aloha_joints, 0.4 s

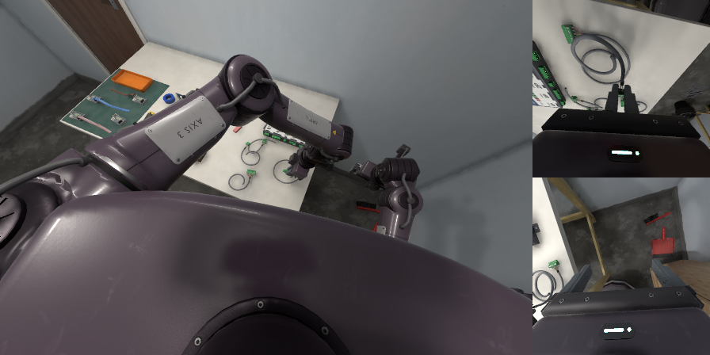R joints -13 4 8 119 -13 -87 28, 440 -289 152, 32 -12 -94, -34 -94 0, 110. L joints 85 -19 -131 62 -73 9 78, 435 -9 94, 2 35 -93, -100 10 1, 9. Torso joints 845. Camera 112 11 752, 38 9 -92, 23 -97 0
[1.476, -0.329, -2.288, 1.090, -1.271, 0.159, 1.362, 0.09, -0.236, 0.071, 0.132, 2.081, -0.233, -1.513, 0.491, 1.00, 0.845]

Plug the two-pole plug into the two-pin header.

[1.474, -0.187, -2.222, 1.188, -1.218, -0.098, 0.856, 0.00, -0.237, 0.072, 0.131, 2.080, -0.233, -1.511, 0.492, 1.00, 0.845]
